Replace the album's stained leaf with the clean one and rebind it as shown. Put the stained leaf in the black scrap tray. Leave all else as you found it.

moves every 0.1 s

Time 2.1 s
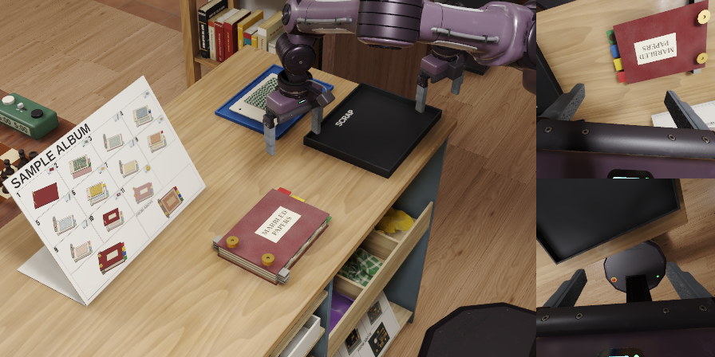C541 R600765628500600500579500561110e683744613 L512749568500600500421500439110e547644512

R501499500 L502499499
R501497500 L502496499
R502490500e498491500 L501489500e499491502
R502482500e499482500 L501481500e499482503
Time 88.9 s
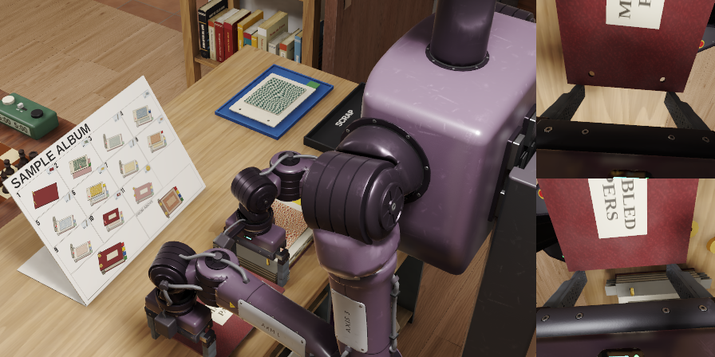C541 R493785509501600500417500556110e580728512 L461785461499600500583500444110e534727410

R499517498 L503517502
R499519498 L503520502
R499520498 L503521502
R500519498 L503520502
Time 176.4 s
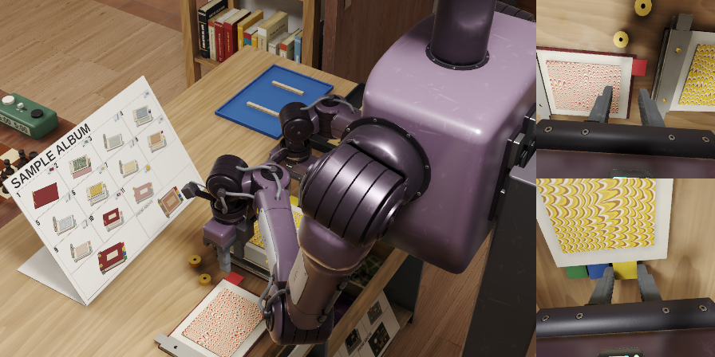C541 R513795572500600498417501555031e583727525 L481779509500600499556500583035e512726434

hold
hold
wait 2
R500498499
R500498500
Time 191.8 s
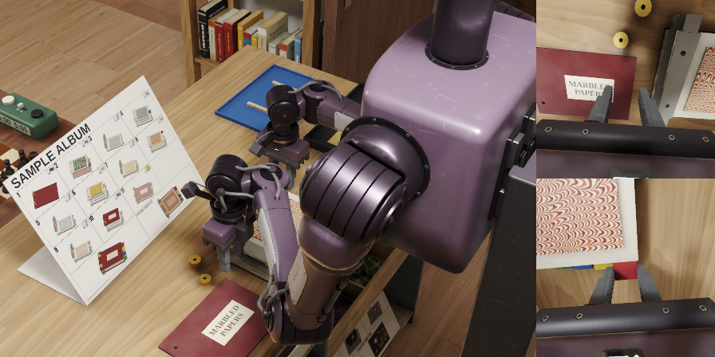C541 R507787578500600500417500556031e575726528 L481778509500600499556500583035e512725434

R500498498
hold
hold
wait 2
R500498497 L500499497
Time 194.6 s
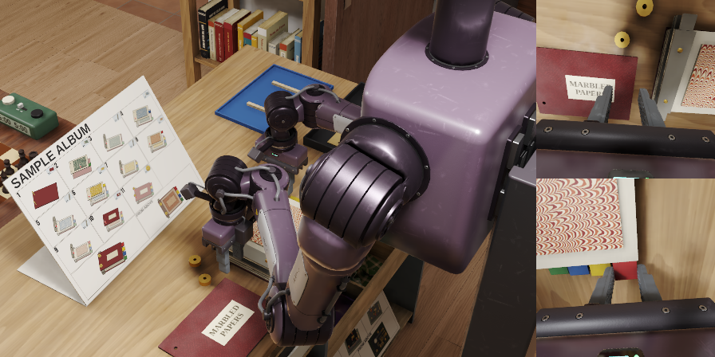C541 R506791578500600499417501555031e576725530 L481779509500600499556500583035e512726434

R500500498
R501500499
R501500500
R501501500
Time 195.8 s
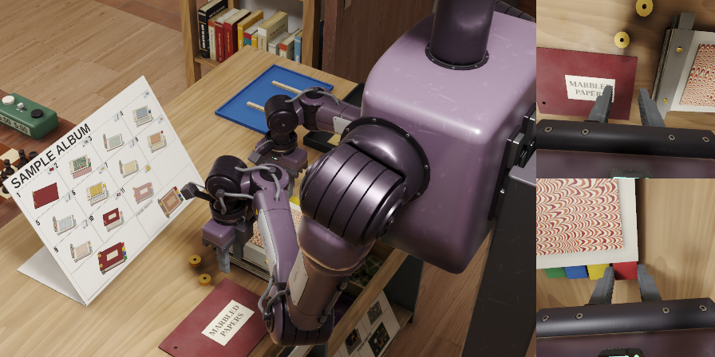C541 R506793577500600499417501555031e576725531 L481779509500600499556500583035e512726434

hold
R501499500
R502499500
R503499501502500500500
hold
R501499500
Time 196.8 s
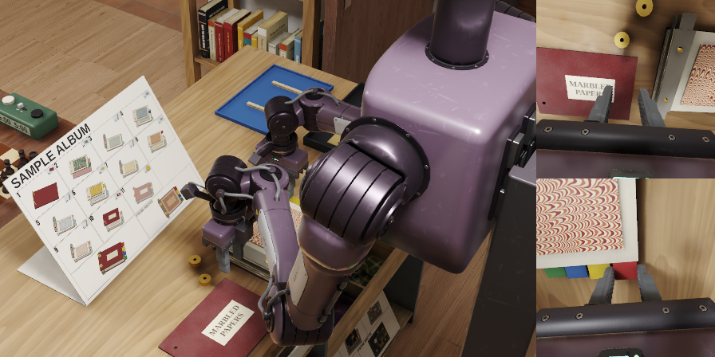C541 R506794577501600500417501556031e577725532 L481779509500600499556500583035e512726434

hold
R501499499502500500500
R501499500
hold
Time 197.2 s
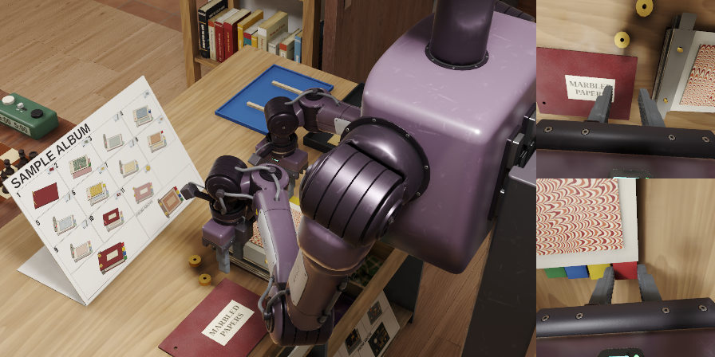C541 R506793577501600501417500556031e578725532 L481779509500600499556500583035e512726434

hold
hold
R500499499501500499500
R500499498
R500499498502499500500
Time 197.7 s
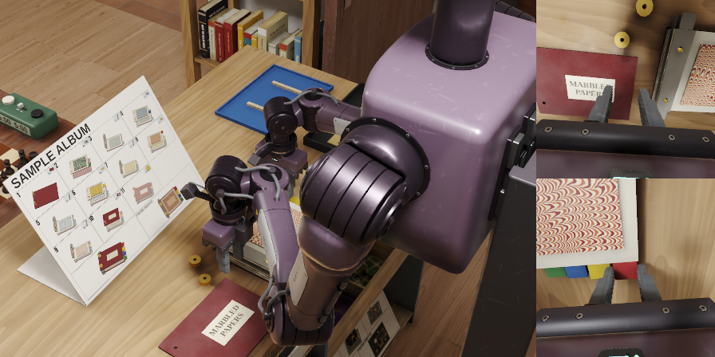C541 R506793578502600502417501556031e578725532 L481779509500600499556500583035e512726434

hold
R500499499501499499500
R500499499
R500499499501500500500
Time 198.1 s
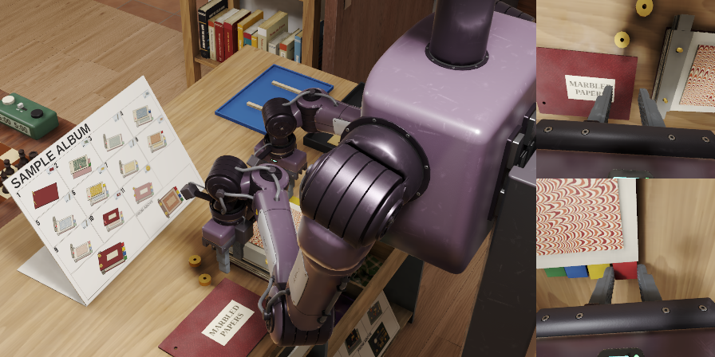C541 R506793577503600503416501555031e578725532 L481779509500600499556500583035e512726434

R501499499501500500500
R501499499501500500500
hold
hold
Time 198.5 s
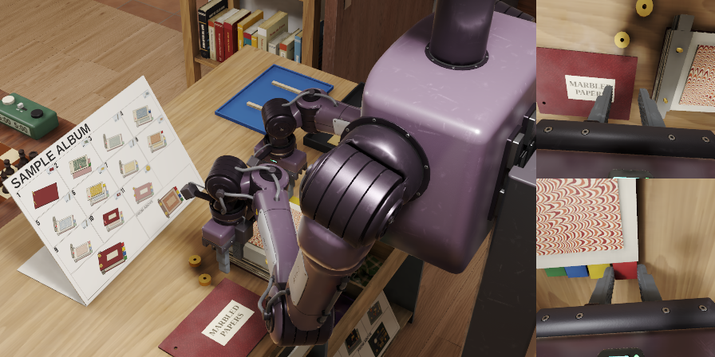C541 R506793577503600504416501555031e578725533 L481779509500600499556500583035e512726434

hold
R500498499
R500497499
hold
hold
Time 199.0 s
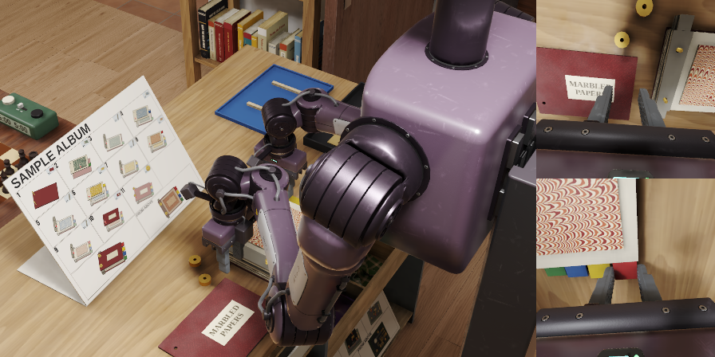C541 R506793578503600505416500555031e579725533 L481779509500600499556500583035e512726434

R501498499500501500500
hold
hold
R500500498
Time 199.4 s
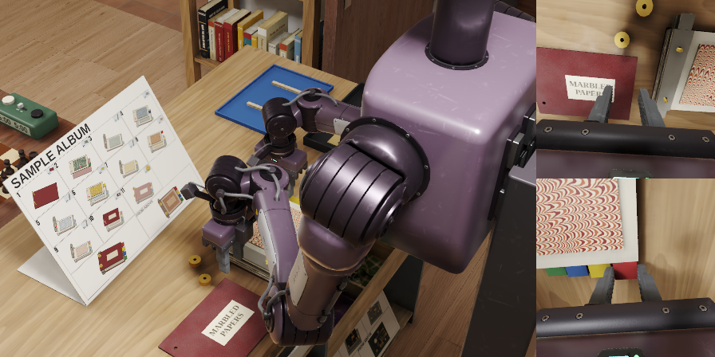C541 R506793578503600505417500555031e579725533 L481779509500600499556500583035e512726434

hold
R500500499500500500500
R500500499501500499500
hold
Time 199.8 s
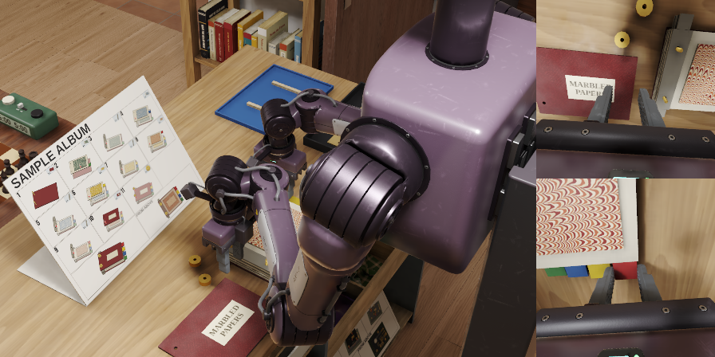C541 R506793578505600506417501555031e578725533 L481779509500600499556500583035e512726434

R501500499501500500500
hold
hold
R501500499501500500514
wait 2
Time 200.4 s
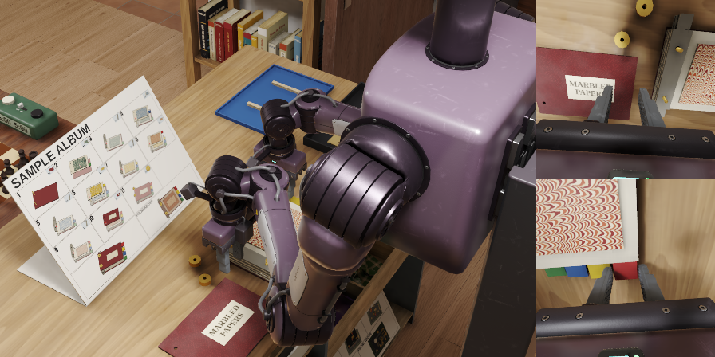C541 R506793578505600506417501555035e579725533 L481779509500600499556500583035e512726434

hold
R500499499
hold
R500494498499500501540 L501499500500504500540
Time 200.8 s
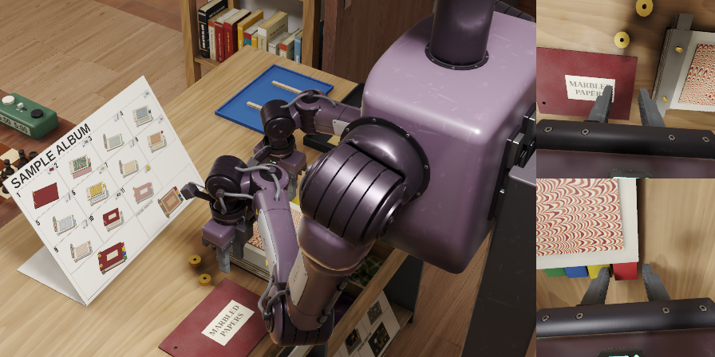C541 R506794578505600506417500555045e579725533 L481779509500600499556500583035e512726434

R499485497495500504540 L501500502500512500540
R499481497494500504540 L500501505500522500540
R500482497497500502536 L501502507501531500540
R500486498 L501503510501539500540
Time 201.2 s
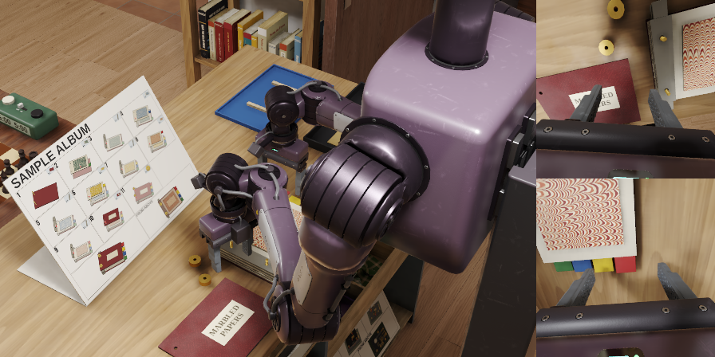C541 R506786577500600500417500555094e575726527 L481780512500600500583500555071e514726435

R501493499 L501503512500546500540
L502503513500549500532
L501503513501548500500
L501503512501545499500
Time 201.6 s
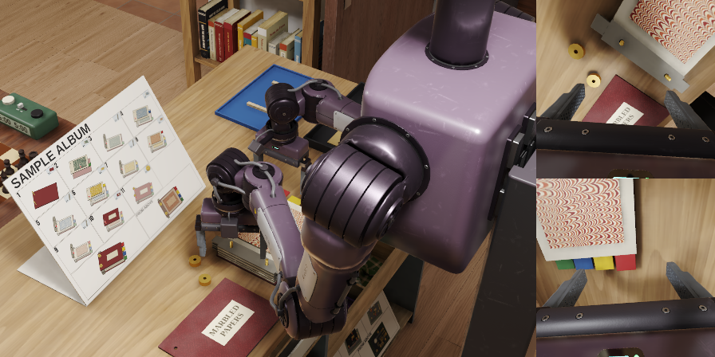C541 R506785577500600500417500555110e574726527 L481781518500600499599500486110e517725438

L501503510501539499500
L501502507501531500500
L501501504501522500500
L500500502500513500500
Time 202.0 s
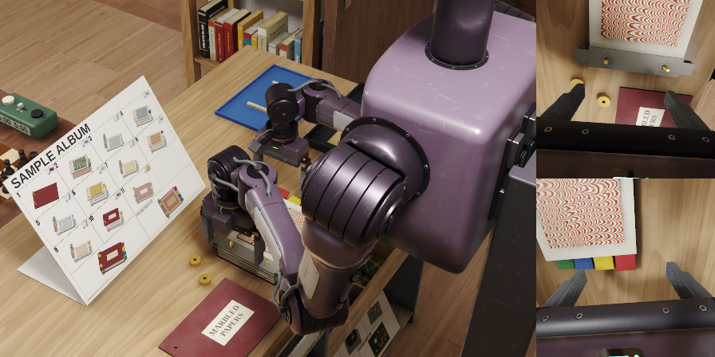C541 R506785577500600500417500555110e574726527 L482783522501600499584499446110e518725440

hold
hold
hold
R499499490 L498501491
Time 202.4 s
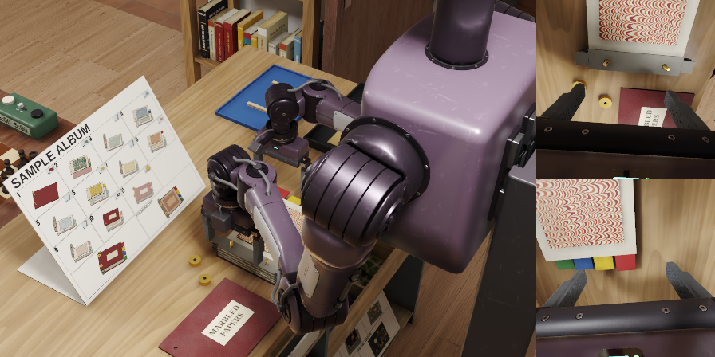C541 R506785577500600500417500555110e574726527 L481783522500600499583499444110e517725440

R497499479 L495502482
R494499467 L491503472
R493498459 L487504464
R492499453 L485506458
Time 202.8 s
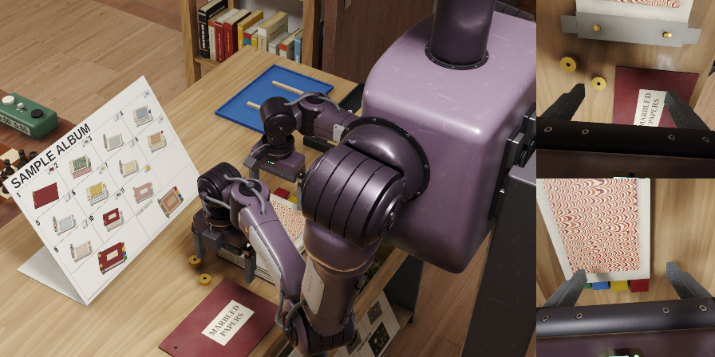C541 R503785562500600500417500556110e577727520 L477784509500600499583499444110e519727432

R491499449 L485507455
R491499449 L484507454
R491499449 L483506453
R491500448 L484506454
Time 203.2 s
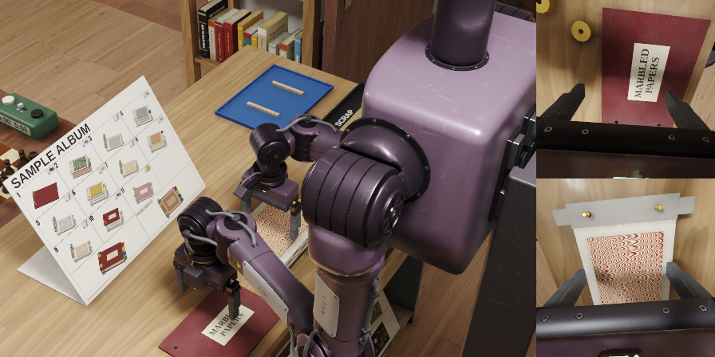C541 R500785542500600501417500556110e581728514 L470787491501600500583499444110e524728420

R491500448 L484507454
R491499450 L484507454
R492501452 L484507455
R494507461 L486506460
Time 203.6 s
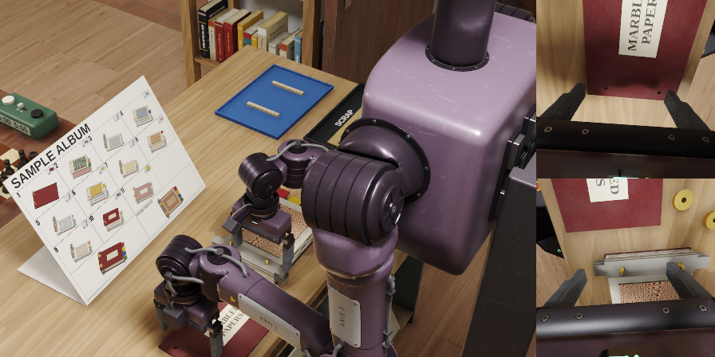C541 R495786518500600501417500556110e582728512 L462791468501600500583499444110e532728414

R496513473 L489504467
R498516486 L492503476
R500515495 L495502484
R501509499 L498501492
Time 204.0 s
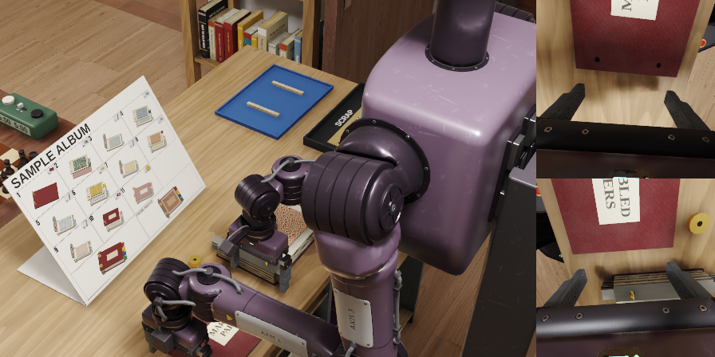C541 R494792512501600500417500556110e581728515 L459792459501600500583499444110e536727413

hold
hold
hold
hold
hold
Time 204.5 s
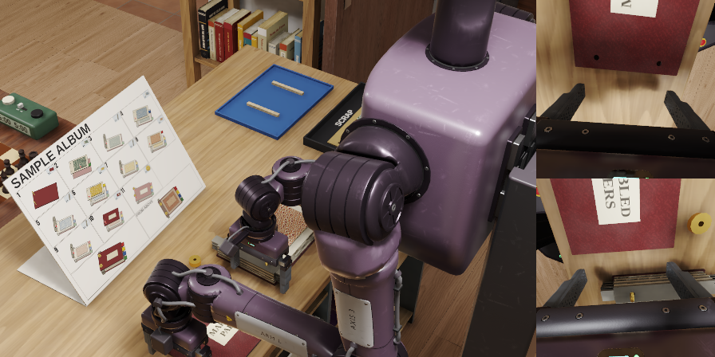C541 R494792512500600500417500555110e581728516 L459792459501600499583499444110e536727413

R501499501 L502499501
L502499502
L501499501
R502500500
hold
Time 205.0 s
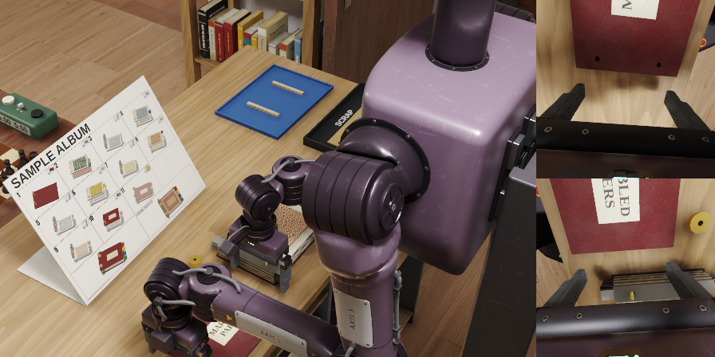C541 R494792512500600500417500555110e581728516 L459792459501600499583499444110e535727413

R501501500 L501500500
R501506499 L502506501
R500512497 L503513502
R500516496500501500500 L504516502500501500500
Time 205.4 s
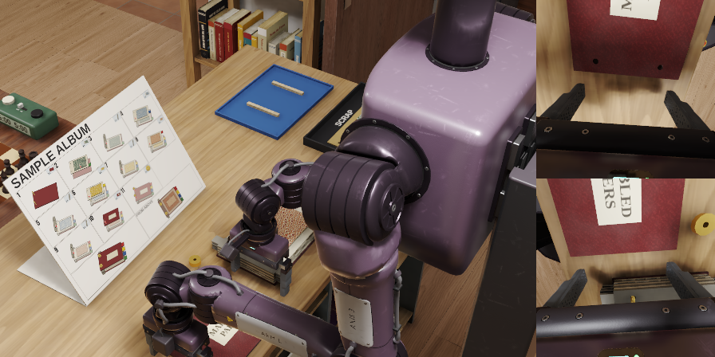C541 R494795512500600500417500555110e581728517 L459795460501600499583499444110e536727414

R499516495 L505515503
R498509493 L505509505e500500499
R498502493 L505503506
R499501495 L504500503
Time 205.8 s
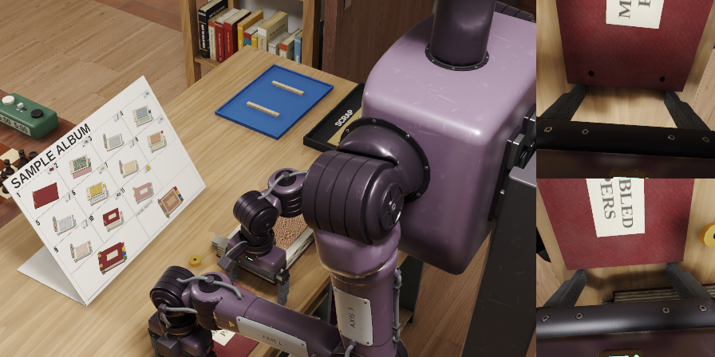C541 R493800510500600500417500556110e579727519 L461800462501600499583499444110e535727414

R500500497
hold
hold
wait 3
R500491497 L502491501
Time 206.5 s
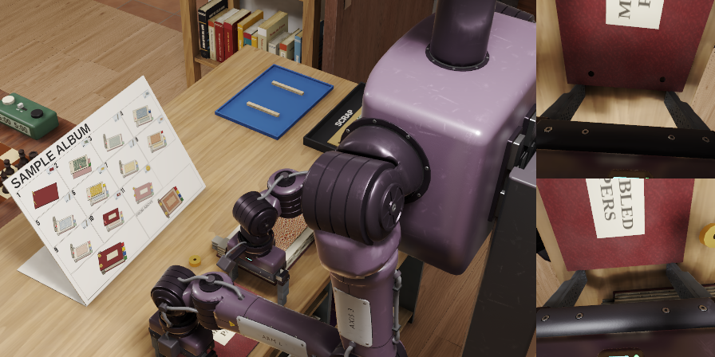C541 R493799510501600501417500556110e579727519 L461799461501600499583499444110e535727414

R500481497 L502481502
R500471498 L503471503
R501467501 L504467506
R505473511 L508473515
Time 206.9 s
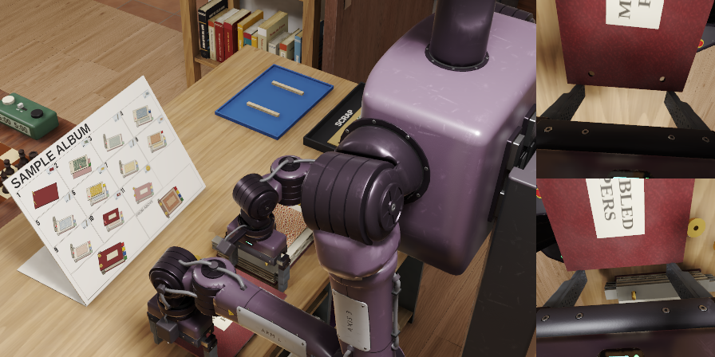C541 R494788511500600501417500556110e581728514 L462788463500600498583499444110e535727411

R510483522 L512483527
R515492534 L517491539
R518498542 L521497547
R520500546 L523499550
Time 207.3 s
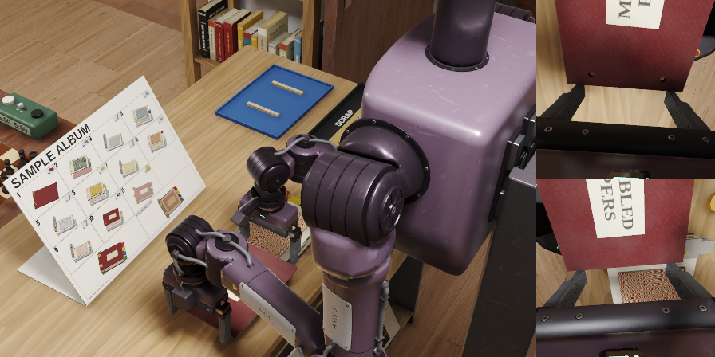C541 R500785527500600501417500556110e585728511 L468785479501600498583498444110e529728412

R520500547 L524499551
R520500547 L524499551
R520500546499500500500 L524499551
R520500546 L523499551
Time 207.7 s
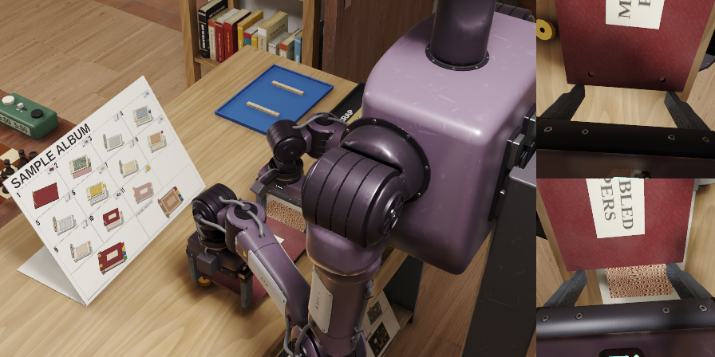C541 R509786549500600500417500556110e586728511 L477786500501600498583498444110e522728422

R519500546 L523499550
R517500541 L521499545
R515500534 L519499539502501500500e498495526
R511499525 L515498529
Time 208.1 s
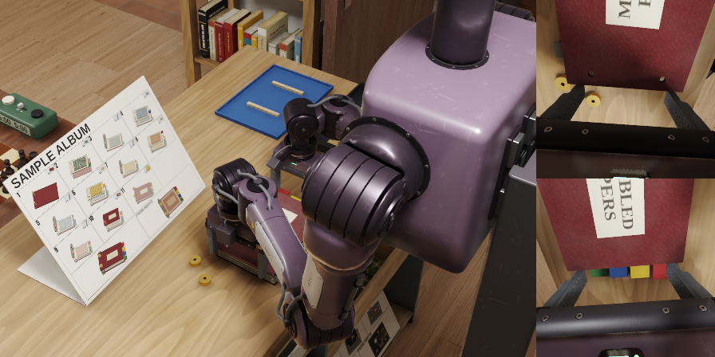C541 R516786567500600500417501556110e584728514 L484787518500600498583499444110e519726435

R507499515 L510498519
R503499506 L506498510
hold
hold
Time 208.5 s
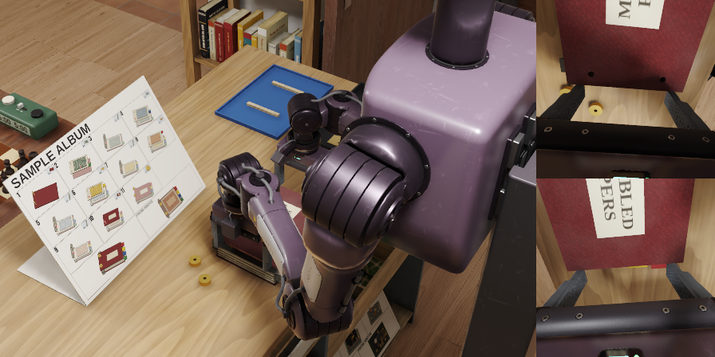C541 R518787570501600500417501556110e583728516 L486787521500600498583499444110e519726438

hold
L502498502
R498499498
R498501498 L502500502
R498503497 L502503501
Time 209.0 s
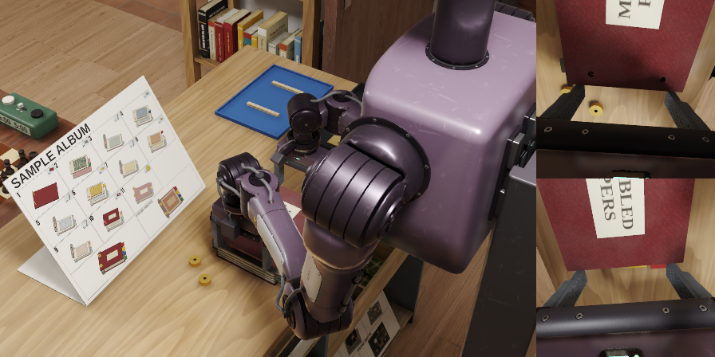C541 R518787570501600500417501556110e583728517 L486787522500600498583499444110e519725438

R499504497 L502504501
R499504497 L503503501
R499503497
L503503501
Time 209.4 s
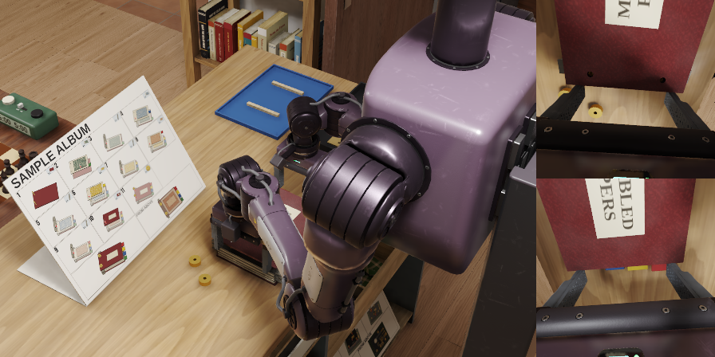C541 R518789570501600500417501556110e584728518 L486788521500600499583499444110e519725438

hold
hold
R499497497 L502499501
R499494497 L502496501
R499493497 L502494502
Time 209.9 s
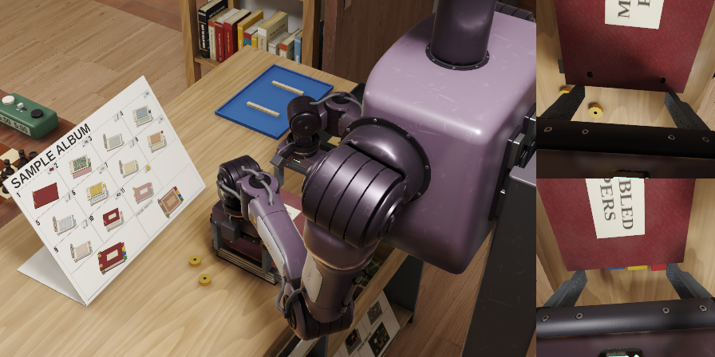C541 R518788570501600500417501556110e584728517 L486788521500600499583499444110e519726438

R499493497 L503493501501500500500
R499495496 L503494500
hold
hold
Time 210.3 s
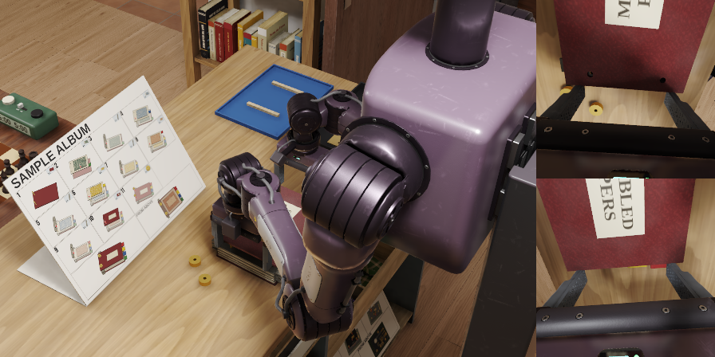C541 R518786570501600500417501556110e583728516 L486786521500600499583499444110e519726438

L502498502
hold
R498500497 L502499501
R498501496 L502501501
R498503496 L502502501
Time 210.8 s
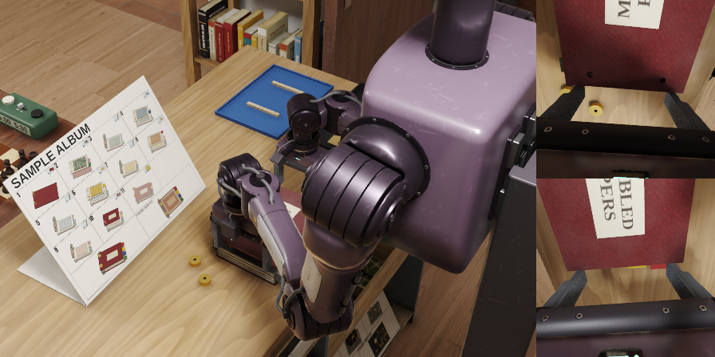C541 R517787570501600500417501556110e583728517 L486787521500600499583499444110e519726438

R499504496 L502503501
R499505496 L502503501
R499504497 L502503501
R499502497
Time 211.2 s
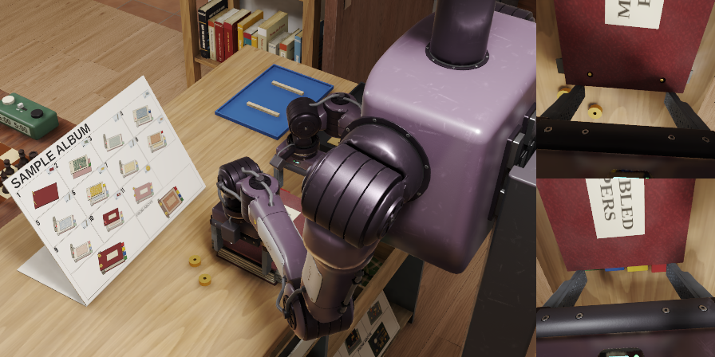C541 R517789570501600500417501556110e584728518 L486789521500600499583499444110e519726438

hold
hold
hold
R499503497 L502503501
R499507497 L502506501
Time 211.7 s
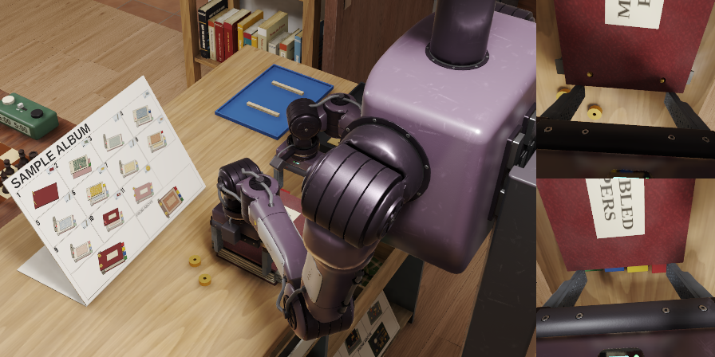C541 R517790570501600500417501556110e585728519 L486790521500600499583499444110e519726438

L503504501
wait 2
L502498501
hold
R498499496
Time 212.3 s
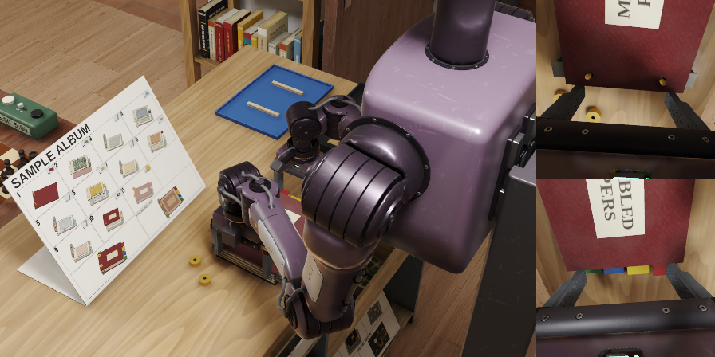C541 R518792570501600500417501556110e586728520 L486792521500600499583499444110e519725438

L501498501
R498500497 L501499501
hold
R499500497
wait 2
R501498501 L499496498
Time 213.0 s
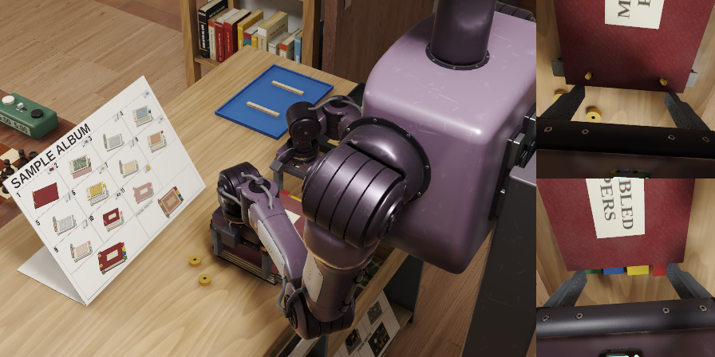C541 R517792570501600500417501556110e586728520 L486792521500600499583499444110e519725439

R504495504 L497492494
R504487504 L495486492
R501481499500500500460 L495481491500498500460
R495483491500500500460 L488484486500493500460
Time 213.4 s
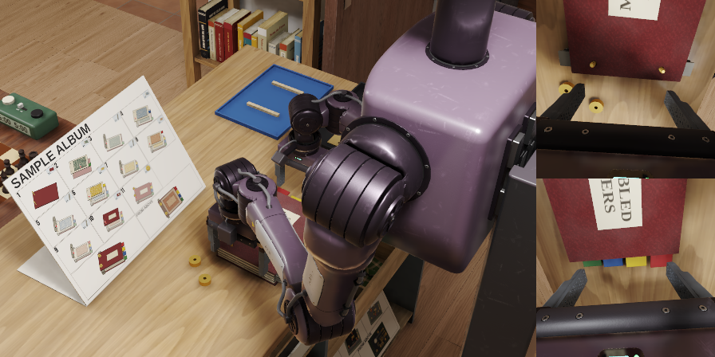C541 R518787571500600499417500556110e583728517 L484787519500600499584500445110e519726436

R490490482500500500460 L481491480500487500460
R483496473500500500460 L474497473500482500500
R478499467500500500460 L468499468500479500500
R475499462501500500460 L465499466500477500460
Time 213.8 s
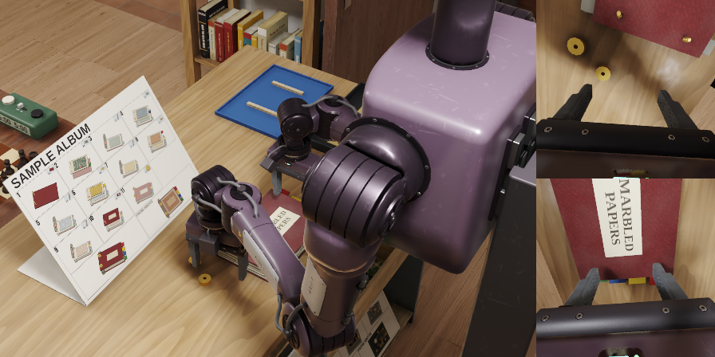C541 R512785563500600499417500556072e582728514 L475784510500600499593500464090e519727431

R474499460501500500460 L465500465500476500460
R474499459 L465500465500476500466
R473499459 L465499466500477501500
R473499460 L465499465499477501500
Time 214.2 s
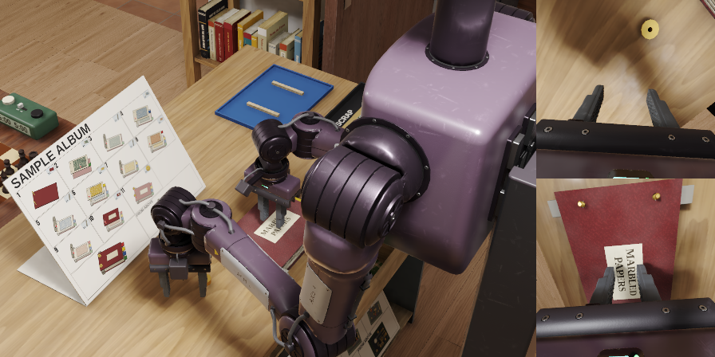C541 R501785545500600500417500556030e580728514 L459784495501600500600499500058e518727427

R475500462 L466500466499477500500
R478500465 L469499470500479500500
R481499471 L475499475500482501500
R486498479 L483499481499487501500
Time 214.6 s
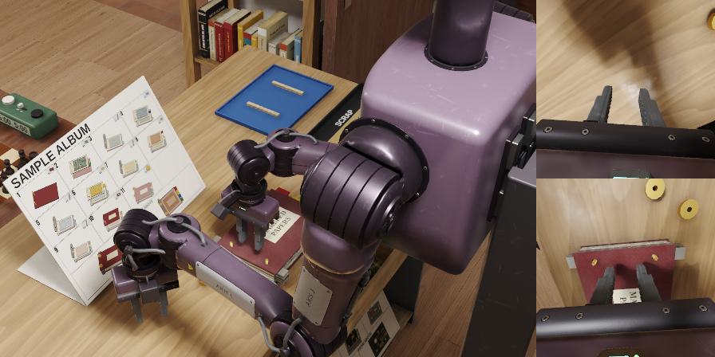C541 R490785529501600500417500556030e575727515 L444784481501600500595499532036e515727427

R492499486 L489499488499492500500e496500499
R497499493 L495499495500496500500e498500500
L500499498
hold
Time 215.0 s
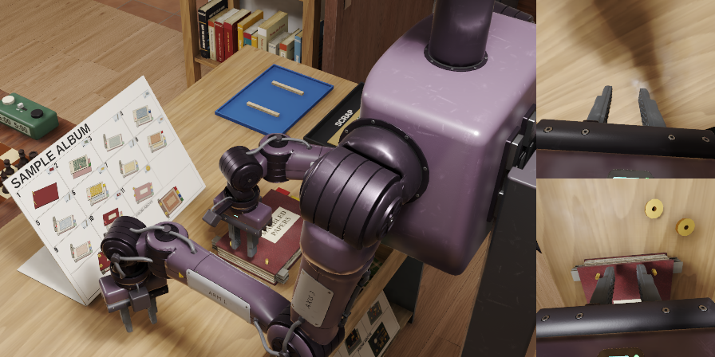C541 R486784524500600500417500556030e573727515 L440784476501600500591499542036e514727427

R501500500
hold
B500493500
B500480500
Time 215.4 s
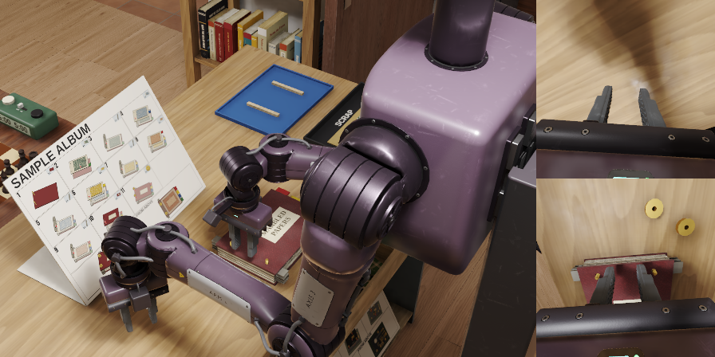C541 R487785524500600500417500556030e574727515 L440785476501600500591499542036e515727427

B500466500
B500455500
B500448500
B500444500
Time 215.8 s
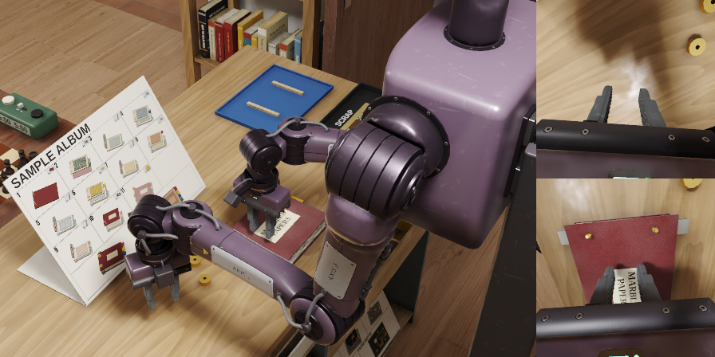C541 R497785540500600500417500556030e584727530 L451784492501600500591500542036e525727442

B500444499
B500448500
B500456500
B500466500
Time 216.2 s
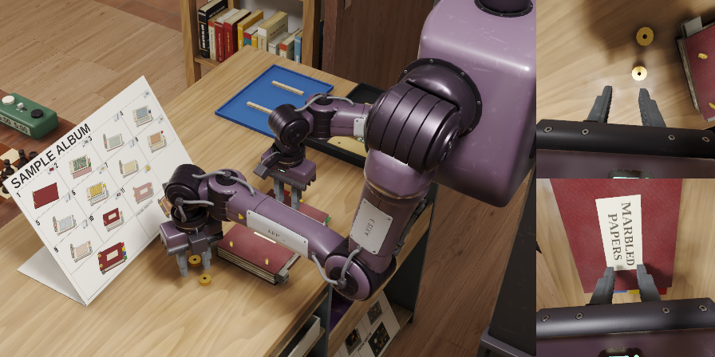C541 R509785558500600500417500556030e597727549 L463784510500600499591500542036e538727461

B500479500
B500492500
hold
hold
